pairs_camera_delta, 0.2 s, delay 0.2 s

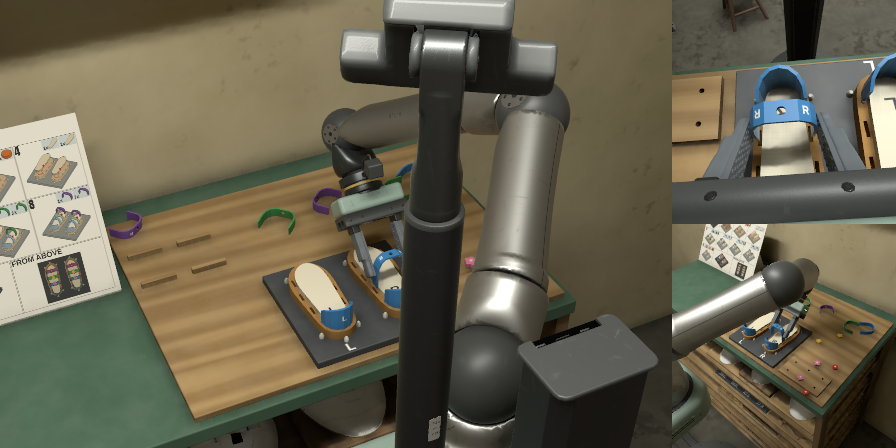R 83 64 1664, 30 95 -8, -90 26 -34, 55. Base. Camera 1141, -1 -80 -61

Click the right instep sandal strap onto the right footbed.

position x=+0 y=+3 z=+4 rotation rx=-0.1 ry=-0.1 rz=+0.1 grip=-10 | base forward=+0 left=+0 turn_left=+0.0
